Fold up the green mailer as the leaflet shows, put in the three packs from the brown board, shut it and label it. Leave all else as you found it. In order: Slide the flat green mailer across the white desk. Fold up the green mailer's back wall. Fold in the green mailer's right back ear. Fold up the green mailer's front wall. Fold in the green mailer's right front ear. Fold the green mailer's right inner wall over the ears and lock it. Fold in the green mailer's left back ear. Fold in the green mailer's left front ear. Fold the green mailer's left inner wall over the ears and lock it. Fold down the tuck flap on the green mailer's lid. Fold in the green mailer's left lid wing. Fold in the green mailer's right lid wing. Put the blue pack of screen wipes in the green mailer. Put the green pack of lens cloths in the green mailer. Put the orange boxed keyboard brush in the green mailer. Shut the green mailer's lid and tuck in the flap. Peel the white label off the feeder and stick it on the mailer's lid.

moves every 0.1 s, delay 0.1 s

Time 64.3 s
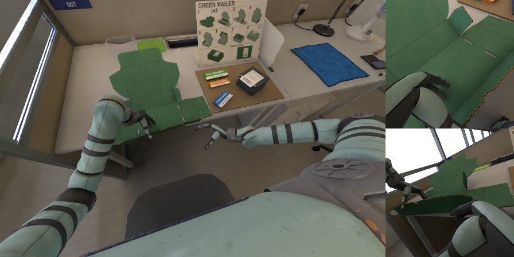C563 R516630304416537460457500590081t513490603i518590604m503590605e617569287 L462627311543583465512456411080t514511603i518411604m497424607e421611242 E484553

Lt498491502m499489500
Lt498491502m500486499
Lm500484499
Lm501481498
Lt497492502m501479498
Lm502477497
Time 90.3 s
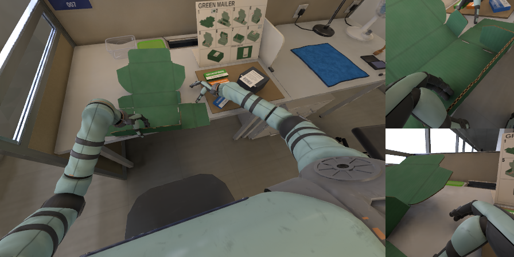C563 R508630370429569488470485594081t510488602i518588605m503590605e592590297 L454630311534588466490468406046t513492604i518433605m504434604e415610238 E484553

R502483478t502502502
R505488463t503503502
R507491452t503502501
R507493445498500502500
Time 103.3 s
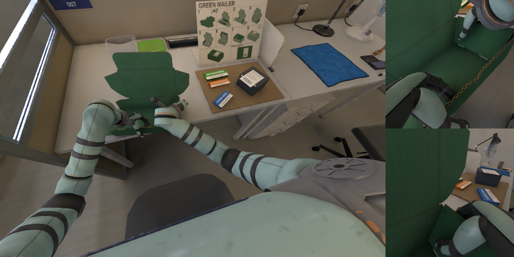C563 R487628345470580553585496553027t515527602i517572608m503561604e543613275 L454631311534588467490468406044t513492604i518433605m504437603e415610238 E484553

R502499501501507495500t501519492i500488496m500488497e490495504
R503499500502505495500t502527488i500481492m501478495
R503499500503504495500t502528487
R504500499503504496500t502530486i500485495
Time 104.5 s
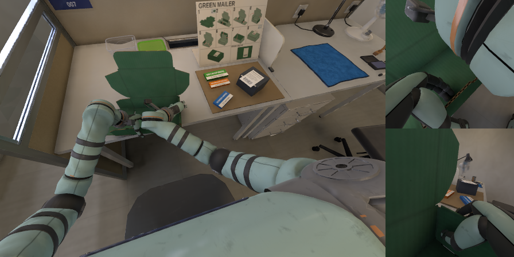C563 R488628345496578563591477534002t515538601i517556604m500550605e533610274 L454631311534588467489469406044t513492604i518433605m504437603e415610238 E484553

hold
Rm505483490
hold
R501499500
hold
Rt500524486i500491497m503481489
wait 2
R501502499502500501500t500521488i500494498m502482489
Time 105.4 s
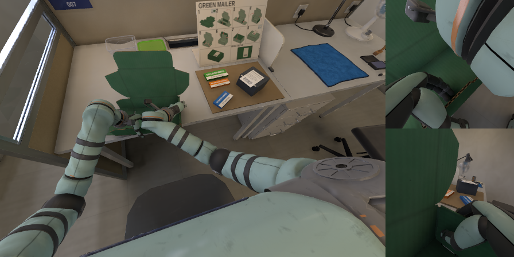C563 R488628345496578563591477534002t515538602i517556604m502550606e533610274 L454631311534588467490469406044t513492604i518433605m504437603e415610238 E484553

R502505498504501502500t498515493i500499500m502484491
R502507497505502503500t497510495i500502500m501486492
R502509497504501503500t495507497i501504501m501488494
R502509497502501502500t498506498i500501500m502493498
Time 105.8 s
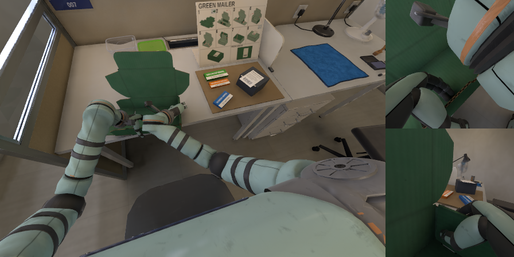C563 R489629345495573568592478531004t516537602i517558604m501550605e532612270 L454631311534588467489469406044t513492604i518433605m504436603e415610238 E484553

Rt498505498i500501500
R501508499t497504499i500501500m501494498
Rt497503499i500502500
hold
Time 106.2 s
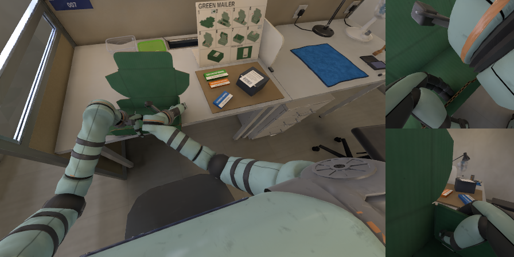C563 R489629345495575566593478531006t517537602i517559605m503551606e531612269 L454631311534588467490469406044t513491604i518433605m504437603e415610238 E484553

Rt497503499i500502500m501494498 L500504499
Rt497504499i501500500m501493498
Rt497503499i500499500m501495498
Rt499501499i500499500m500498499
Rt500500499i499500500m499501500
Rt500499500i500502500m499501500
Rt500498500i500503500m500502500
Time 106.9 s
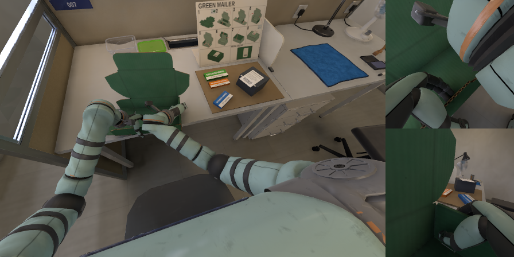C563 R489629344495575566593479531009t517535603i517560605m503552606e531612269 L454631311534588467489469406044t513491604i518433605m504437603e415610238 E484553

Rt500497500i500504500m500503499
Rt499491500i500506500m500507499
Rt497484501i500508500m500510499
Rt497486502i500506501
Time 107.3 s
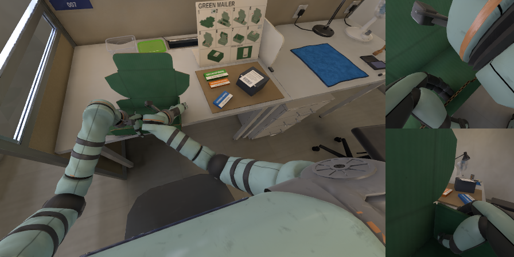C563 R489629344495575565593479531019t517530603i517565605m503556605e531612269 L454631311534588467489469406044t513491604i518433605m504437603e415610238 E484553

Rt497490501i500502500
R501504499503500502500i500498500
R502493498495498503500t499497500i500496500m501500500
R502479496486496503500t499498500i500496500e499498504
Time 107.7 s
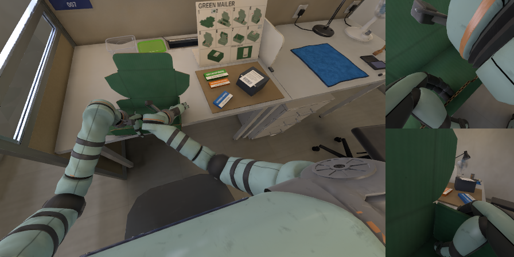C563 R489629344494577563593481532035t514518604i517568605m503563605e531612269 L454631311534588467489469406043t513491604i518433605m504437603e415610238 E484553

R502467495479495503500i500496500e492492511
R501470496481495502500i500496500e488490510
R500484498490497501500
R500495499
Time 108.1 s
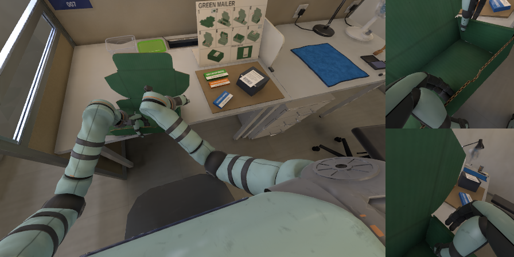C563 R489618341488591539590494542034t513516604i517563605m504562605e527609271 L454631311534588467489469406043t513491604i518433605m504437603e415610237 E484553

hold
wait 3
R501500500
R502500500
hold
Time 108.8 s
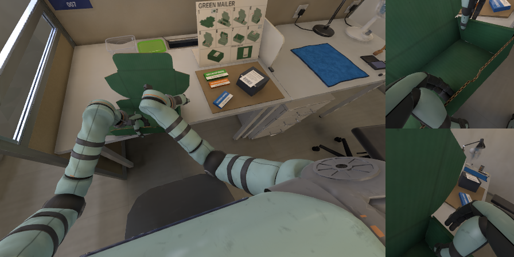C563 R489618341488591539591494542034t513516604i517562605m504562605e527609271 L454631311534588467489469406043t513491604i518433605m504437603e415610237 E484553

hold
hold
R499501504
R497503508e502496512
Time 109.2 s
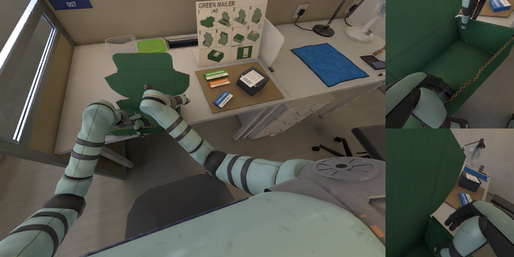C563 R490619341488591539590494542034t513516604i517562605m504562605e527609271 L454631311534588467489469406043t513491604i518433605m504437603e415610237 E484553

R496504510e503495515
R497503509e502496513
R498501505
hold
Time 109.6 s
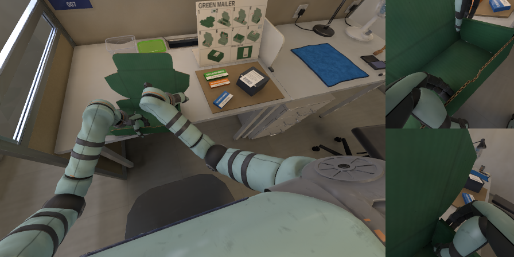C563 R488620345488591539591494542034t513516604i517562605m504562605e528607276 L454631311534588467489469406043t513491604i518433605m504437603e415610237 E484553

hold
hold
R504491494498488501500e520505507
R507484489496475501500e537509512
R508484488496468497500e541507514
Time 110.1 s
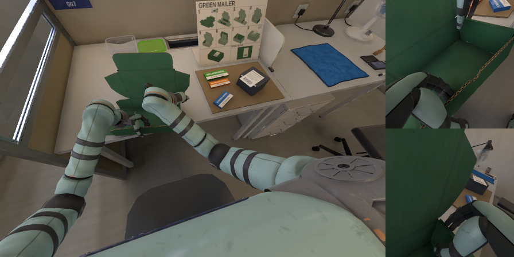C563 R489618344482592536585495553034t513516604i517562605m504562605e532608277 L454631311534588467489469406043t513491604i518433605m504437603e416610237 E484553

R506485489498466492500e541501518
R503489492501466487500
R501493494504467483500
R501495495506468482500e538482530
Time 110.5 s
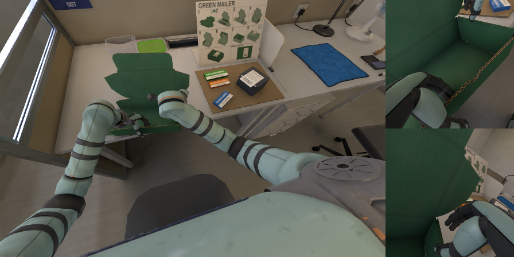C563 R490613339481595526548485587034t513516604i517562605m504562605e549609285 L454631311534588467490469406043t513491604i518433605m504437603e415610237 E484553

R501495495506468482500e538475533
R501496495505468482500e536469533
R500497496505467482500
R500498498504466483500
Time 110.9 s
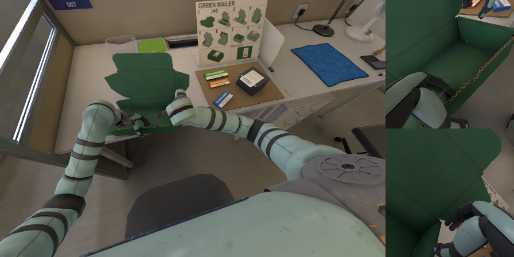C563 R491612337494595530497470595034t513516604i517562605m504562605e565599298 L454631311534588467490469406043t513491604i518433605m504437603e415610237 E484553

R500500500502466485500
R499501501501465486500
R499500501501465485500e524457519
R499500501502465485500
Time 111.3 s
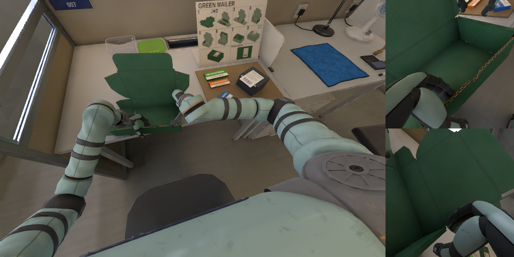C563 R491612337501594534443473578034t513516604i517562605m504562605e577583309 L454631311534588467490469406043t513491604i518433605m504437603e415610237 E484553

R499501502502465486500
R499501502501465486500
R499501501502465486500
R499506501505467486500
